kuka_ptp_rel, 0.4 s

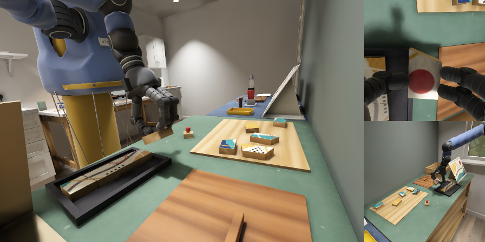R joints 100 64 -116 124 -66 -28 158, 681 -413 110, 38 -11 -92, 90 -18 39, 42, tips 0 -33 159, 15 31 160, -15 31 160. Torso joints 737. Camera 929 -768 242, -43 87 -25, 90 42 -7

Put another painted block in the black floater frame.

PTP_REL {A1 0.21, A2 7.76, A3 0.59, A4 -6.90, A5 -3.47, A6 12.06, A7 -13.12}
GRIP(27.2)
SET_torso({t1 1.9})
